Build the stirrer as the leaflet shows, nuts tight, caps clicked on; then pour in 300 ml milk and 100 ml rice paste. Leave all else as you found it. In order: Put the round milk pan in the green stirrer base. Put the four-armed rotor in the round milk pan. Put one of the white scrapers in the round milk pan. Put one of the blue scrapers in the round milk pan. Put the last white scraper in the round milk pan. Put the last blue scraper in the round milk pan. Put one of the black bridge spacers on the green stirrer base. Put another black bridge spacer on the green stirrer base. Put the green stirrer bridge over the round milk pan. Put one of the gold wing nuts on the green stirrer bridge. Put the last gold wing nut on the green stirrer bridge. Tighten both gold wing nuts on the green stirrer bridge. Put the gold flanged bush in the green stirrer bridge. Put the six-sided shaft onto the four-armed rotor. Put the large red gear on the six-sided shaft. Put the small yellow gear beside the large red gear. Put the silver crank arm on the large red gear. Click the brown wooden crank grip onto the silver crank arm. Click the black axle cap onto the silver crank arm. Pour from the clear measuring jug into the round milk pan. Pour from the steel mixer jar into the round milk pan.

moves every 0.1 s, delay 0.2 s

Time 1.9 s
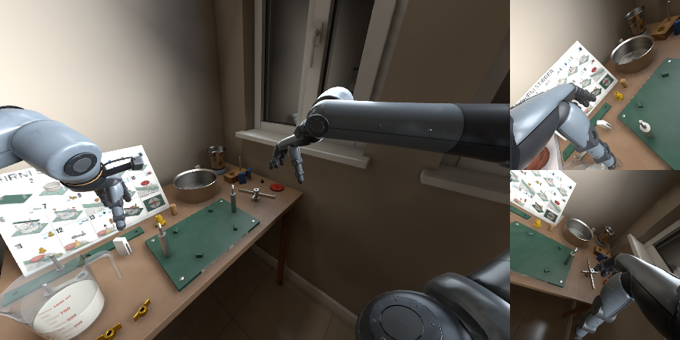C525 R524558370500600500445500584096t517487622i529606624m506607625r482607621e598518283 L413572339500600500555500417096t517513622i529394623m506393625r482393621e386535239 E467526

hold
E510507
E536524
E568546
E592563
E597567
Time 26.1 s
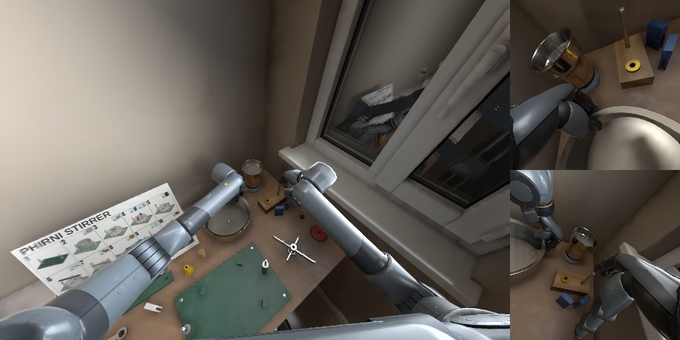C545 R533639355500600500475500597096t517487622i529606623m506607625r482607621e588616260 L477675369488596473461471412000t517458623i524445624m506445625r487449621e435609281 E496546

L501481495
L503472488
L505470477
L506470467499500501500
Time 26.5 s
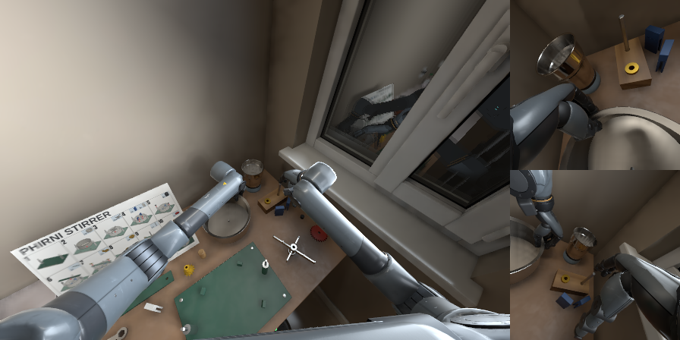C545 R533639355500600500475500597096t517487622i529606623m506607625r482607621e588616260 L478668367489596474461472412000t517460623i524445624m506444625r487449621e432610279 E496546

L508475460i499513494m500512494
L508480457e488510478
L508486456
L508489456
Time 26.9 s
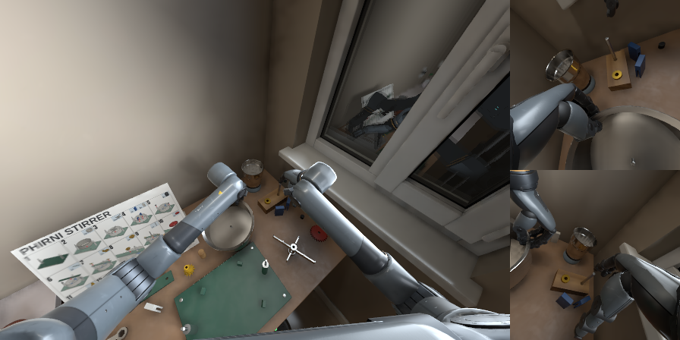C545 R533639355500600500475500597096t517487622i529606623m506607625r482607621e588616260 L480659354489596476462473412000t517460623i524444624m506443625r487451620e428615271 E496546

L509492455
L508493454t504475489i499514494r500501500
L509495454
L509497455
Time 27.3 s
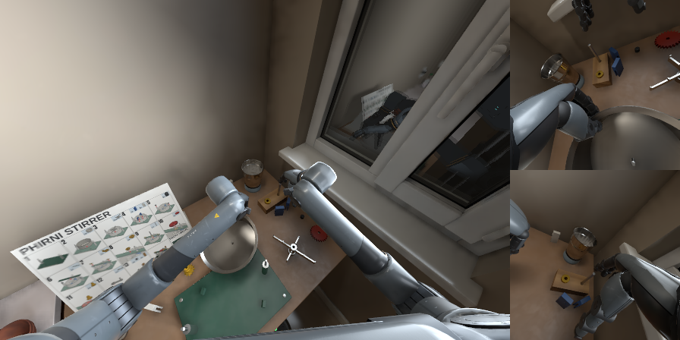C545 R533639355500600500475500597096t517487622i529606623m506607625r482607621e588616260 L484655332489596476462474411000t517460623i524444624m506443625r487451620e422620256 E496546

L508499455
L508502455
L508508456497501501500
L507513460
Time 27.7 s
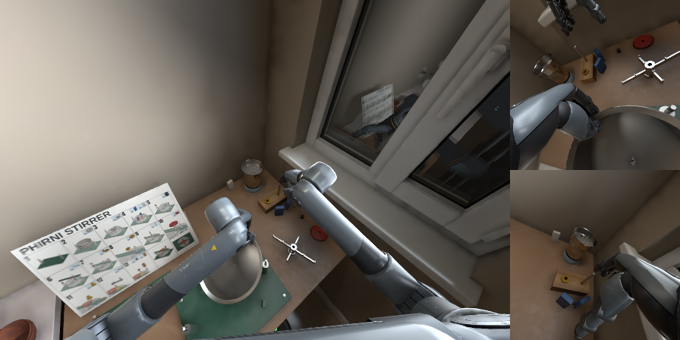C545 R533639355500600500475500597096t517487622i529606623m506607625r482607621e588616260 L488655313489596476462474411000t517460623i524444624m506443625r487451621e420622242 E496546

L506515472497500501500
L503515483
L502509493m500513493
hold
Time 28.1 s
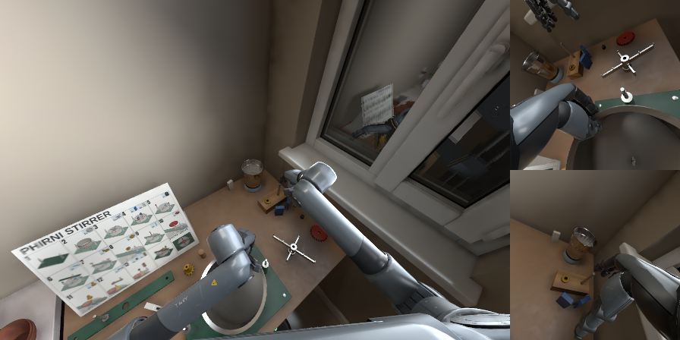C545 R533639355500600500475500597096t517487622i529606623m506607625r482607621e588616260 L490660301489596475461473412000t517460623i524443624m506443625r487451621e418622235 E496546

hold
hold
hold
L499499500497500501500
L499500499496500501500
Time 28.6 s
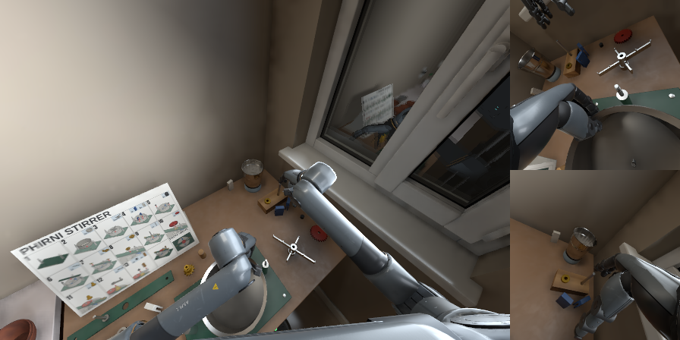C545 R533639355500600500475500597096t517487622i529606623m506607625r482607621e588616260 L490662299488596475461472412000t517459623i524444624m506443625r487451621e418622233 E496546

L499501499496500501500
L499501499495500502500
L498502499494500503500
L498502499494500503500
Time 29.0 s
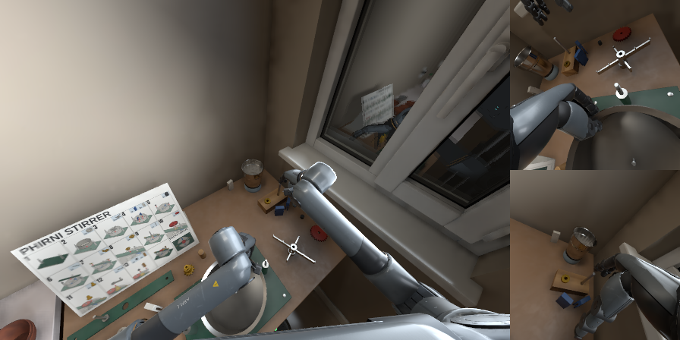C545 R533639355500600500475500597096t517487622i529606623m506607625r482607621e588616260 L490663299487595471462469413000t517459623i524443624m506443625r487451621e419623233 E496546

L498502499493500503500
L498502500493500502500
L498503500494500502500
L499504499495500502500t504476489i499515494m500514493r500499500
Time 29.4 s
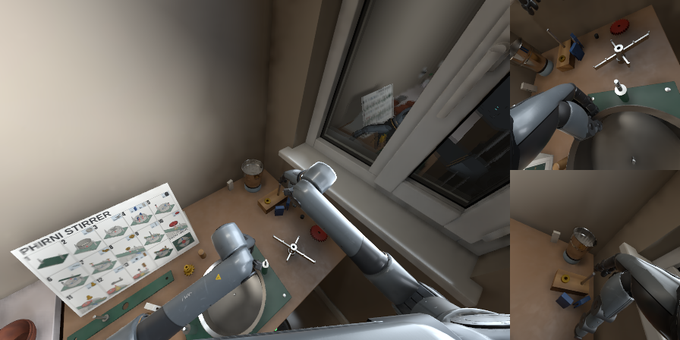C545 R533639355500600500475500597096t517487622i529606623m506607625r482607621e588616260 L489665298484592464463461416000t517460623i524443624m506443625r487451621e420623236 E496546

L499507499495500502500
L499510500
L500508500r500503499
L500506499500500500500t502482493i499511496m500511495r500502499
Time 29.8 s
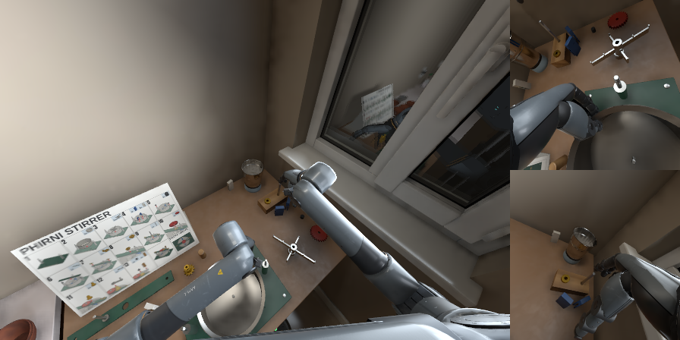C545 R533639355500600500475500597096t517487622i529606623m506607625r482607621e588616260 L488668298483590460463457418000t518460623i524443624m506443625r487450621e421623237 E496546

Lt501494498i500504499m500503499r500501500
Lt500501500i500499500m500498500r500498500
Lt500502500i500498500m500497500r500497500
Lt500502500i500498500m500497500r500497500
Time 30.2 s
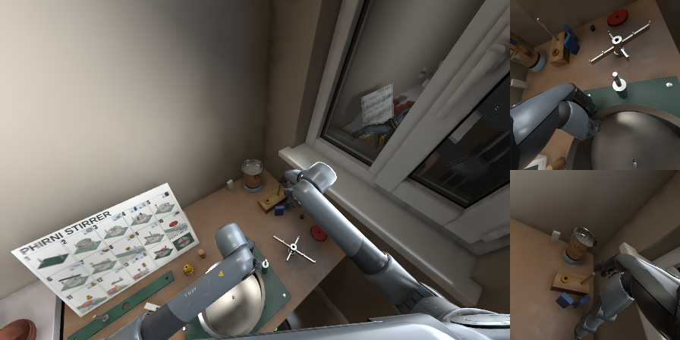C545 R533639355500600500475500597096t517487622i529606623m506607625r482607621e588616260 L488670298483591461463457417001t518460623i524442625m506443625r487451620e421623237 E496546

Lt500502500i500498500m500497500r500496500
Lt500506500i501495500m500494500r499492501
L500500500t500512501i501488500m500490500r499487500
Lt499517501i502483500m500488500r499483500
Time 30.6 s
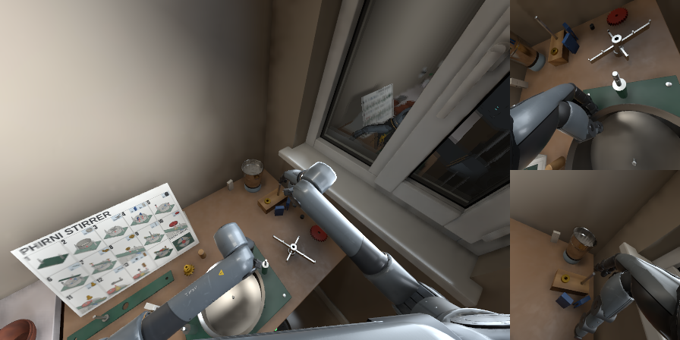C545 R533639355500600500475500597096t517487622i529606623m506607625r482607621e588616260 L488670298483590460463456418008t518464623i525439625m506439625r487446620e421623237 E496546

Lt499516501m500487500r498482500
Lt499511500i501494500
hold
hold
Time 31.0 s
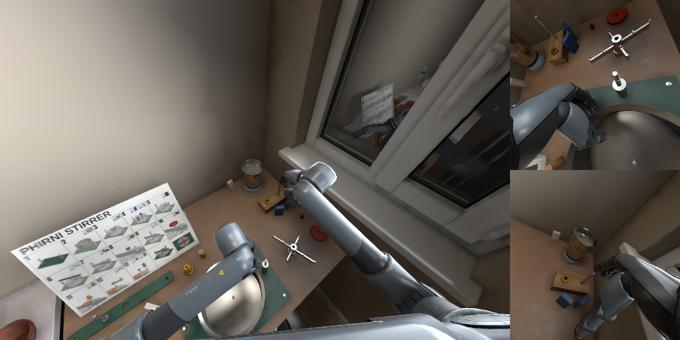C545 R533639355500600500475500597096t517487622i529606623m506607625r482607621e588616260 L488670298483590460464456418041t517481624i526423625m506424625r485425621e421623237 E496546

hold
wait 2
L500493500
L500485500
L500474500
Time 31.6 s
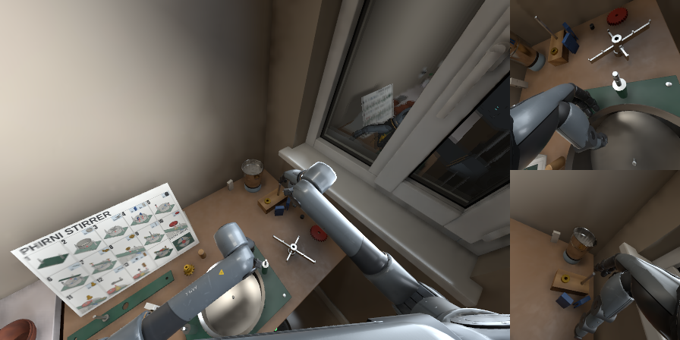C545 R533639355500600500475500597096t517487622i529606623m506607625r482607621e588616260 L488670298483590460463456418044t516483624i526423625m506423625r485423621e421623237 E496546

L500467499
L500470500
L501480500
L501490500
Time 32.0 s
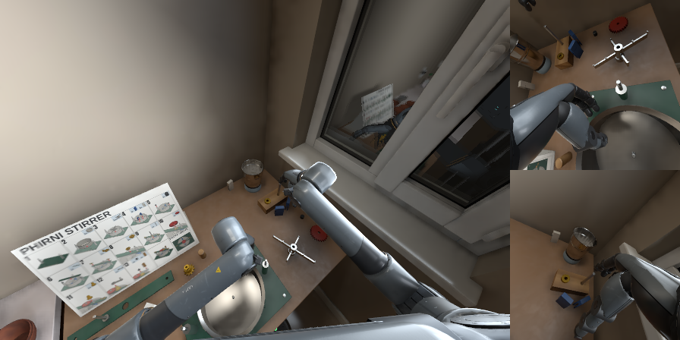C545 R533639355500600500475500597096t517487622i529606623m506607625r482607621e588616260 L488660298483590460464457418044t516483624i526423625m506423625r485423621e422623238 E496546

L500497500
hold
hold
Lt500501500i500498500
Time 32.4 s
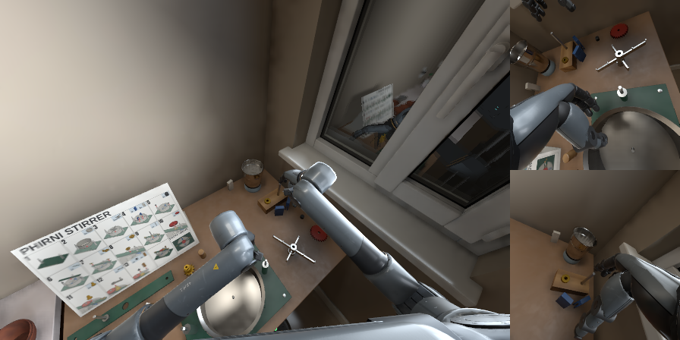C545 R533639355500600500475500597096t517487622i529606623m506607625r482607621e588616260 L488655298483590460464456418044t516483624i526423625m506423625r485423621e423624239 E496546

Lt500507501i501491502m500496501r500505498
Lt500517501i501484502m500486501r502521488
Lt501524499i502477499m500476500r502533469
Lt501522498i502480497m500476499r502529454
Lt500514497m500484498r501515463
Lt500506498r500504481
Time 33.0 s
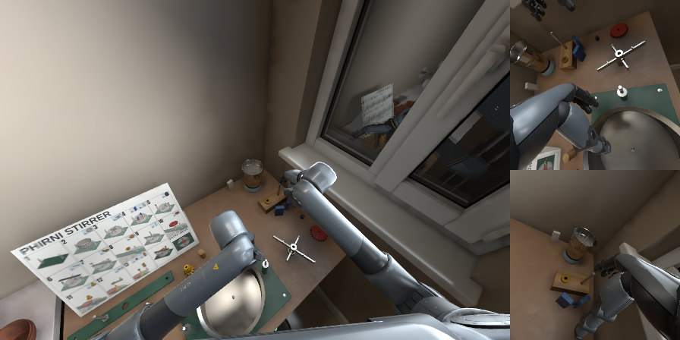C545 R533639355500600500475500597096t517487622i529606623m506607625r482607621e588616260 L488655298483590460464456418083t517503624i528403626m506404626r487452599e423624239 E496546

Lr500501493
Lm500499500r500500495
R500498500500498500500 L501498500501501500500t500495501i499509501m500506500
R500493500500496500500 L504495501502503500500t500489502i499515501m500512500
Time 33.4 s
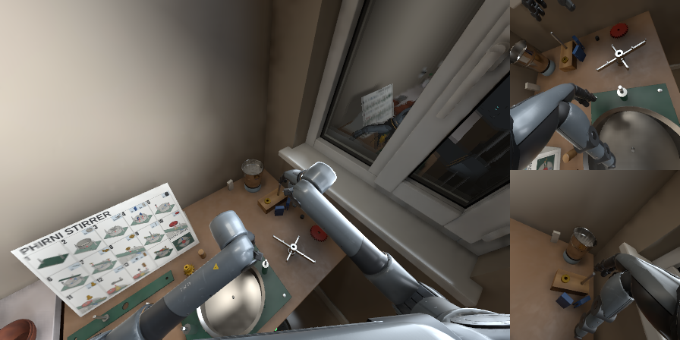C545 R533639355500600500475500597096t517487622i529606623m506607625r482607621e588616260 L488655298483590460464456418096t517512622i529394623m506393624r487460570e423624239 E496546

R500486500500492500500 L511492503503507498500t500484501i499514500m500513500
R500479500500486500500 L519490506505512497500t500486501i499511500m500513500
R500473500500482500500 L525492509507515496500t500488500i499512500m500512500e502498518
R500471499500481500500 L530495511507516495500t500488500i499512500m500512500e503497520
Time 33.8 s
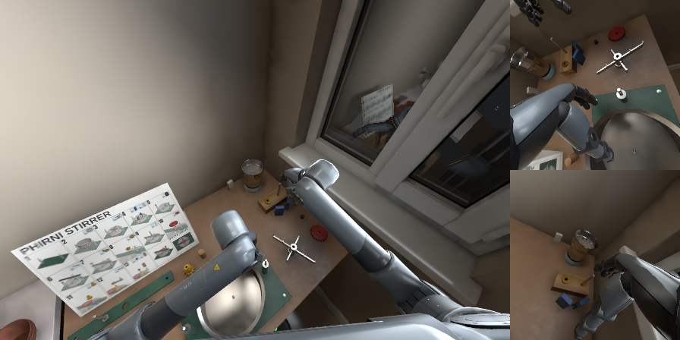C545 R533636355500600500469500595096t517487622i529606623m506607625r482607621e590615262 L490653299482591463459459419080t517502624i528408625m506404624r487460567e423624241 E496546

R500471499500481500500 L532499511507516494500t500494500i500505500m500512500
R500472499500482500500 L533502511507517493500t500496500i500504500m500505500
R500476499500485500500 L532504511507517493500t500497500m500504500
R499483500500489500500 L531505512506517492500
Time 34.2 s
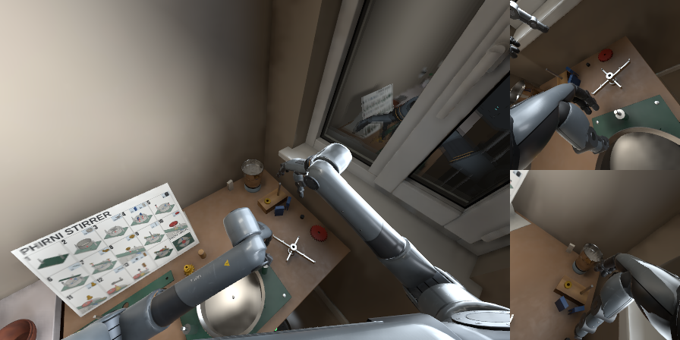C545 R533624355500600500444500583096t517487622i529606623m506607625r482607621e595609267 L502651304481595477438470427052t517488624i526421625m506419624r487460567e425623249 E496546

R500490500500493500500 L532507512506517492500t500501500i500501500m500500501
L531508512505517491500t500495500i500503500m500503500
R500499500 L530510511505517491500t500498500i500501500m500501500
L530511511504517491500t500495500i500502500m500503499
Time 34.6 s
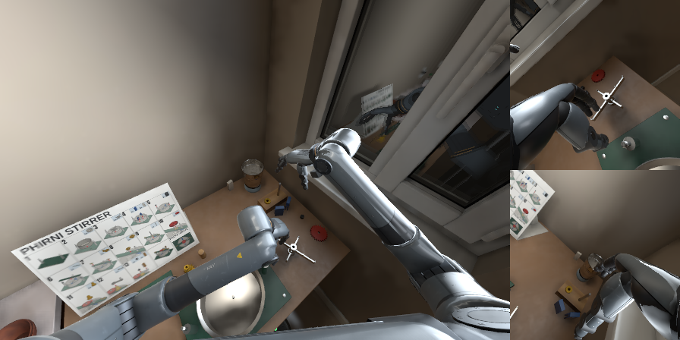C545 R533616355500600501430500571096t517487622i529606623m506607625r482607621e597605272 L517654309487599491419484444047t517486624i526423625m506422625r487460567e428622256 E496546

L527514511504516491500t499500500i500499500m500499500
L523517510503515491500m500499500
L517516508502512492500t500501500
L510512505501508494500
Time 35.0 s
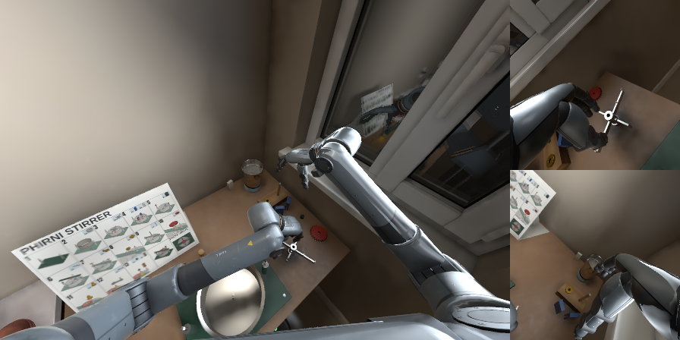C545 R533616355500600501430500571096t517487622i529606623m506607625r482607621e597605272 L531660315499600499405499469042t517483624i526424625m506424624r487460567e432619265 E496546

L504508502501505496500
hold
L500501500
hold
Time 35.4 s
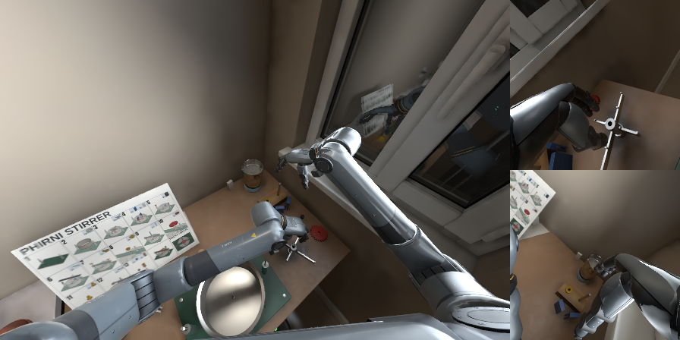C545 R533616355500600501430500571096t517487622i529606623m506607625r482607621e597605272 L535664317506600501402506480044t517483624i526423625m506423624r487460567e433618267 E496546

hold
hold
L500503497
L501508495
L502515493
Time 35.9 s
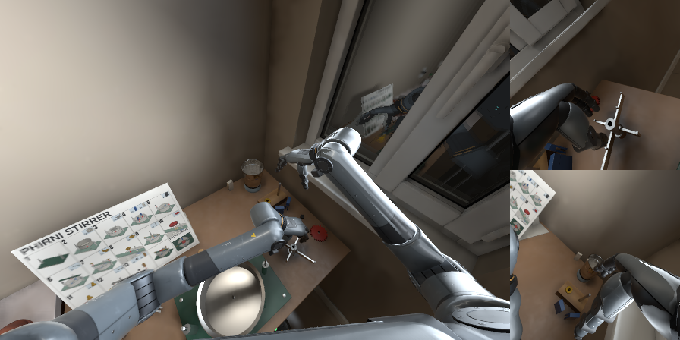C545 R533616355500600501430500571096t517487622i529606623m506607625r482607621e597605272 L535664317506600501402506480044t517483624i526423625m506423624r487460567e433618267 E496546

L503520492
L502522494
L501520497
L500515499
